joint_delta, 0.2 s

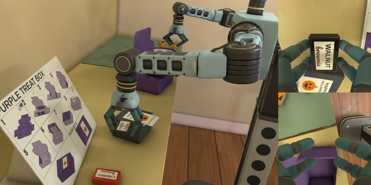R joints 69 77 -63 112 -92 98 40, 422 -355 1023, 0 0 -100, -99 11 0, 29, tips 19 -23 109, 19 23 109, -19 23 109, -19 -23 109. L joints 80 94 -90 98 -91 81 14, 385 518 950, 0 1 -100, 99 16 1, 44, tips 19 29 131, 19 -31 131, -19 -31 131, -19 30 131. Torso joints 733. Base. Camera 121 1229 1406, 27 -88 -40, -94 -33 8

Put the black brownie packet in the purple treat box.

R500499500499500500500499t500500499i500500500m500500500r500500500 L502456527609491535653485t500492498i500514497m500513497r500488497 B500500500
